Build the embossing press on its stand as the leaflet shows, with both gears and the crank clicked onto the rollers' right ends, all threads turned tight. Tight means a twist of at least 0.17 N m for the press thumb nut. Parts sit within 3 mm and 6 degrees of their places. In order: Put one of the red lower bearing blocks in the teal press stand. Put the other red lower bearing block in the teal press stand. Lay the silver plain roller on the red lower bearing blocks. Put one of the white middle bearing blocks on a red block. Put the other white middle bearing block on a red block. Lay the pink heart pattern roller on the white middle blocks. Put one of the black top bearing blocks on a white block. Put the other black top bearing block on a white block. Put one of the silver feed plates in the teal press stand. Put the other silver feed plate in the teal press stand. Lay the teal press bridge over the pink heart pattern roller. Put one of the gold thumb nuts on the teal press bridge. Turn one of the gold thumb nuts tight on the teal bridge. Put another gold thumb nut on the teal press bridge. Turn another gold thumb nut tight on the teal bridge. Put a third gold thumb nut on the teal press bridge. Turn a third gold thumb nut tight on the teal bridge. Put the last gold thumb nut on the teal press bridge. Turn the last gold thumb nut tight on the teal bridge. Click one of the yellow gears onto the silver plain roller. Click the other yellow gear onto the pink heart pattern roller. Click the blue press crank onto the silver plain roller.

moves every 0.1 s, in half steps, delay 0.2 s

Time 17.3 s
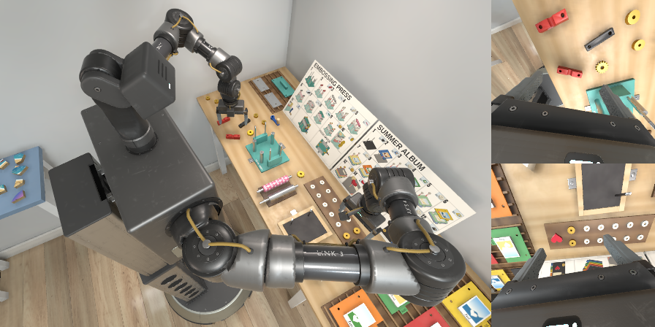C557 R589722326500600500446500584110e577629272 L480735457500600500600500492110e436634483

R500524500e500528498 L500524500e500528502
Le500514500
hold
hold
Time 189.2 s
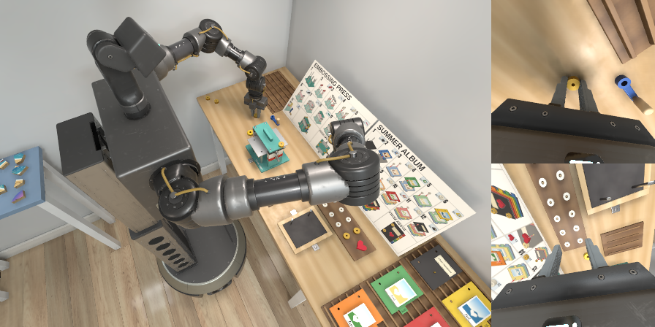C557 R575720369500600500406500466046e557621318 L508752489501600499589499455022e459650505

L505394469500456503500
L508392454500438503500e512434494
L513396433499428502500e523420482
L513406419499424502500e536414467
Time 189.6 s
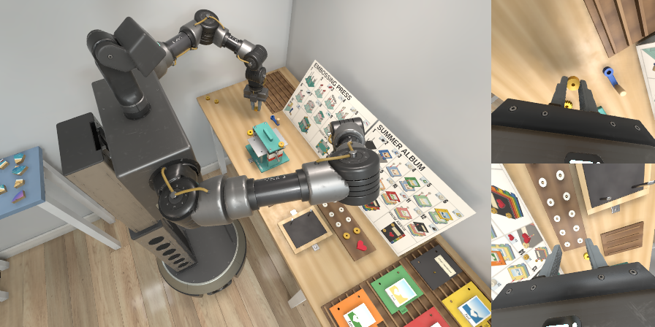C557 R575720369500600500406500466046e557621318 L509732484500600500598499482022e458639506

L515418406499422502500e544420455
L518430398499424502500e549436449
L517444389499424502500e553446439
L519452386499424502500e556454432
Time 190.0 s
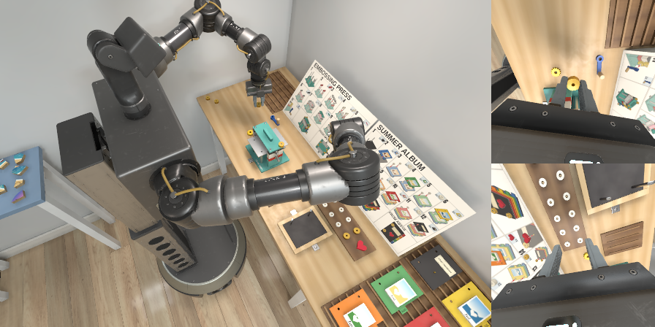C557 R575720369500600500406500466046e557621318 L512717468501600500596499529022e466623498

L520462382499422502500e557458423
L521470380499422502500e558472418
L521480380500424500500e556488417
L521488377500424500500
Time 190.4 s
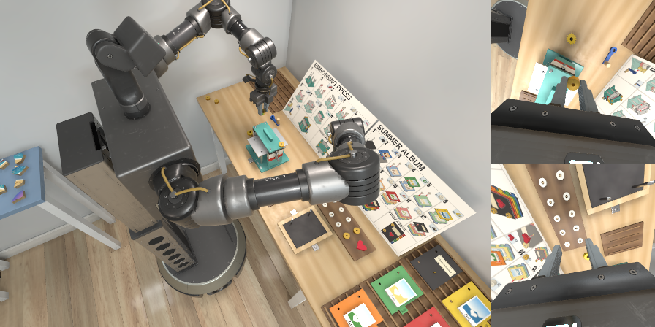C557 R575721369500600500406500466046e557621318 L516708445500600500567500574022e478614483

L520500382500430500500
L520510389498442499500e546504408
L515526413498462499500e534504424
L511534439500480500500
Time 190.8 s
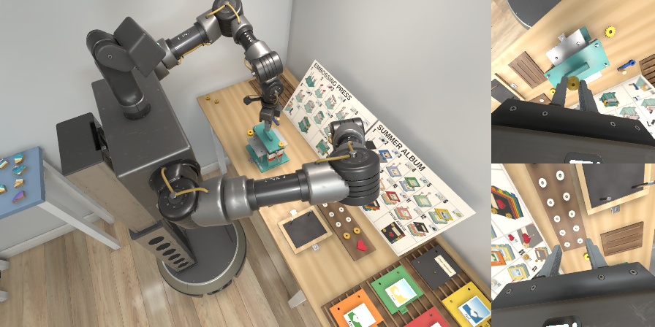C557 R575720369500600500406500466046e557621318 L520706420500600500523500597022e489616465

L504532471
L501522491498498499500
L499514502
L499508502
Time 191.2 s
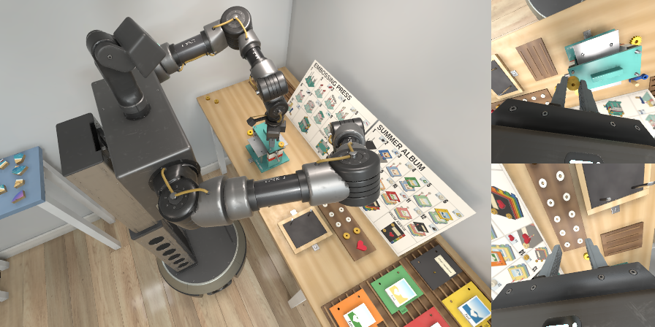C557 R575720369500600500406500466046e557621318 L522712409500600500510500600022e493619457

L500504500500500500500
hold
hold
hold
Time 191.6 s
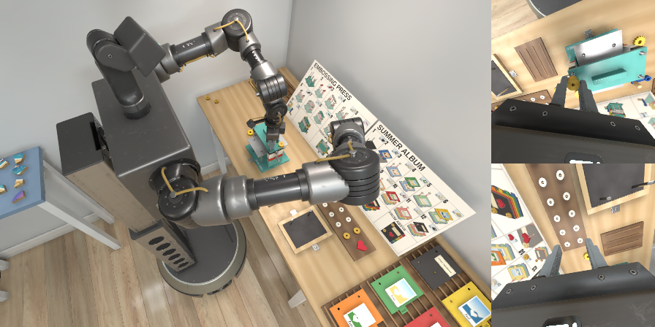C557 R575720369500600500406500466046e557621318 L523714409500600499509501600022e493620458

hold
hold
L498504499500498500500
L496510499500496500500
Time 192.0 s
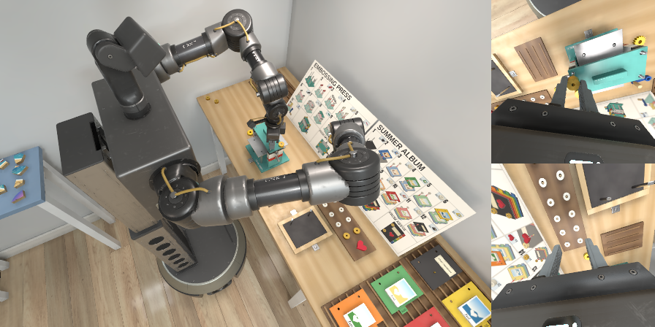C557 R575720369500600500406500466046e557621318 L523714410500600499509501600022e493620458

L494520501500494500500
L494526501500492500500
L496526499
L498522499
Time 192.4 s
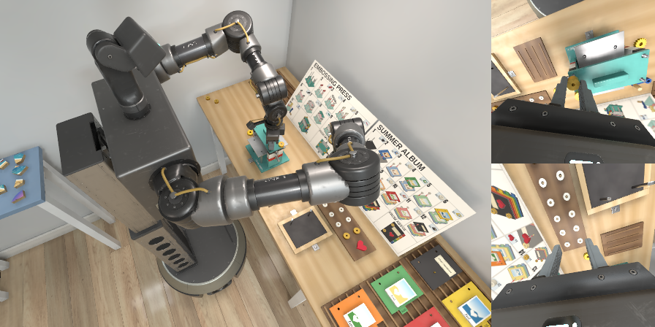C557 R575720369500600500406500466046e557621318 L522717409500600499506501600022e493623458

L500514500500498500500
L500508500
hold
L500504500
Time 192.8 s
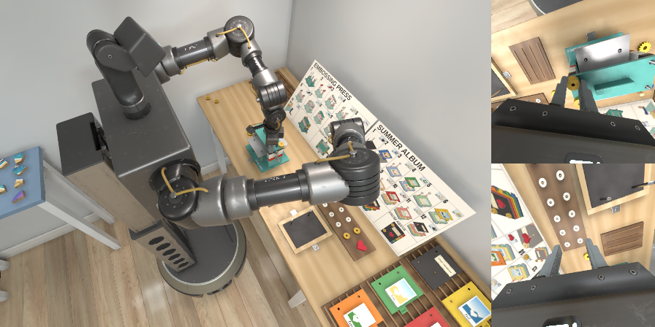C557 R575720369500600500406500466046e557621318 L522721409500600499504501600022e494626458

hold
hold
L500504500500548500500
L500504500500598500500e500478490
L500504500500622500500
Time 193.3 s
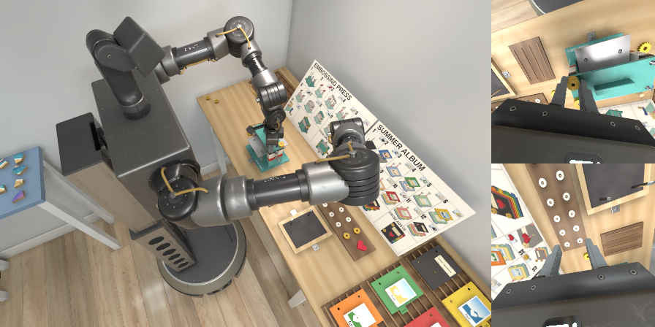C557 R575720369500600500406500466046e557621318 L522721409500600499524501597022e494625457

L500504500500626497500e499470484
L500504500500626497500
L500504500500626500500
L500504500500626500500e499472477
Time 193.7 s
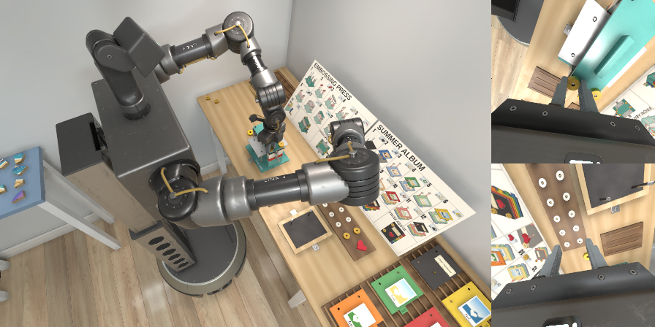C557 R575720369500600500406500466046e557621318 L522721409500600499585500553022e494619455

L498504499501624498500
L498504499501626498500
L498504499500624500500e500492493
L498504499498628499500
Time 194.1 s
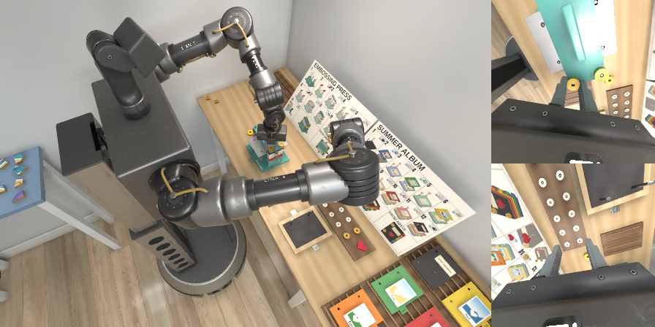C557 R575720369500600500406500466046e557621318 L521721409500600500591500459022e493614450

L498504499498626499500e501502498
L498504499500626500500e500504503
L498504499498626499500e500506503
L498504499498626499500e500500500
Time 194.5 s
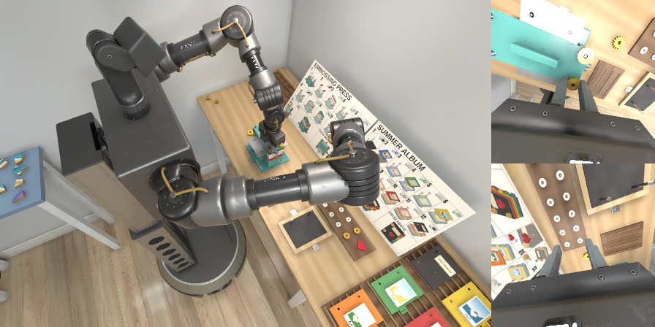C557 R575720369500600500406500466046e557621318 L521721409500600500537500407022e493613450

L498504499500626497500e501502498
L498504499500626497500e501508506
L498504499500626500500
L498504499500626500500e502506501
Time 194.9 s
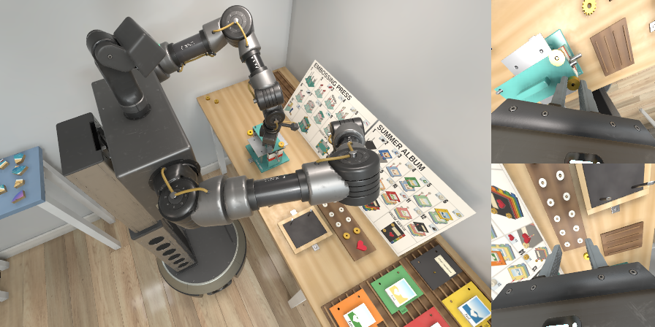C557 R575720369500600500406500466046e557621318 L521721409501600500452500412022e493613450

L498504499500624500500
L498504499500624500500e502506501
L497504500500626500500
L498504499500628500500e501508506
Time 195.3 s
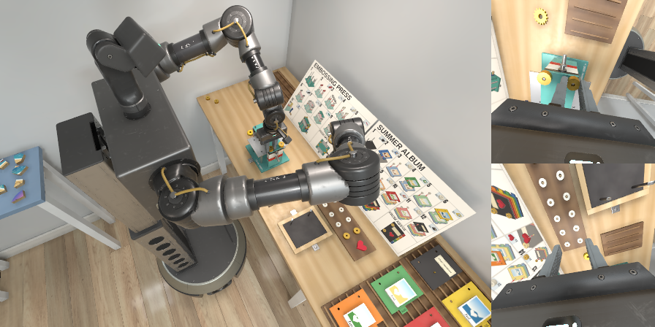C557 R575720369500600500406500466046e557621318 L521721409500600500402500480022e493613450

L498504499500626500500
L500504500498626499500
L500504500498620499500
L499504502500576500500
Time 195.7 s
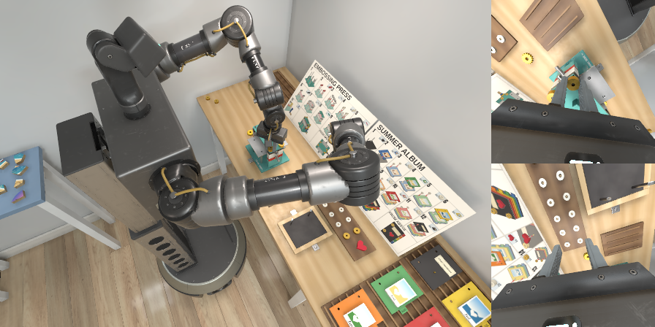C557 R575720369500600500406500466046e557621318 L522721409500600499422501563022e493612449

L499502502500532500500
hold
hold
hold
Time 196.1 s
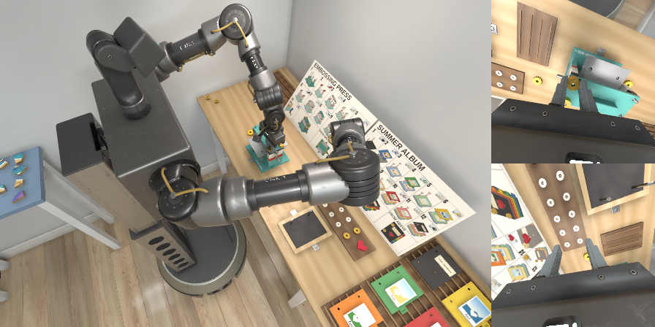C557 R575720369500600500406500466046e557621318 L522721409500600499448501586022e493610447

L499504502500500500510
L499502502500490500509
L497502500500452500500
L497500500500410500500
L500498500500384500500
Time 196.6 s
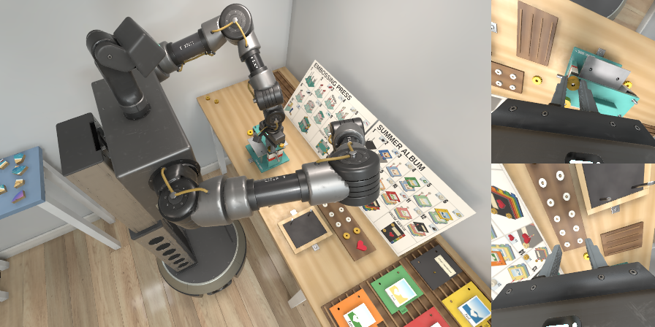C557 R575720369500600500406500466046e557621318 L521721409500600499438501578031e493611448

L500496500500378500500
L498496499500378500500
L498496499500378500500
L500496500499380502500
